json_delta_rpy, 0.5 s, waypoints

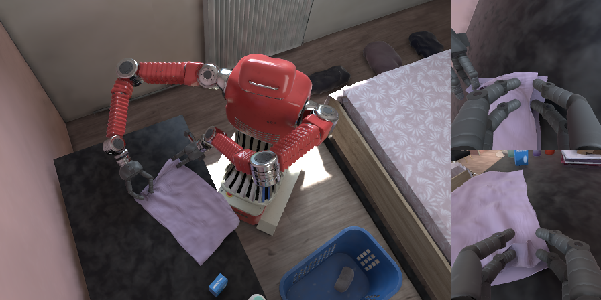R 561 -308 781, 37 73 -57, 89 -45 0, 30, tips 19 -23 146, 18 23 147, -18 23 146, -18 -23 147. L 365 -257 775, 39 -57 -72, -81 15 -57, 17, tips 18 17 146, 18 -16 146, -18 -16 146, -18 16 146. Camera 992 244 2355, -43 -19 -88, -43 90 2

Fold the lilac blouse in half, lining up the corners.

{"right": {"position": {"x": -1.7, "y": -33.6, "z": 14.7}, "rotation": {"roll": -1.3, "pitch": -0.3, "yaw": 0.9}, "thumb": {"thumb_x": 0.0, "thumb_y": -0.1, "thumb_z": 0.0}, "index": {"index_x": 0.0, "index_y": 0.2, "index_z": -0.2}, "middle": {"middle_x": 0.0, "middle_y": -0.4, "middle_z": 0.0}, "ring": {"ring_x": 0.0, "ring_y": -0.1, "ring_z": -0.1}}, "left": {"position": {"x": -35.0, "y": 14.6, "z": 13.7}, "rotation": {"roll": -0.8, "pitch": 0.8, "yaw": 1.0}, "grip": 0.15, "thumb": {"thumb_x": 0.0, "thumb_y": 1.0, "thumb_z": 0.4}, "index": {"index_x": 0.0, "index_y": -1.8, "index_z": 0.6}, "middle": {"middle_x": 0.0, "middle_y": -1.7, "middle_z": 0.6}, "ring": {"ring_x": 0.0, "ring_y": 1.8, "ring_z": 0.6}}}
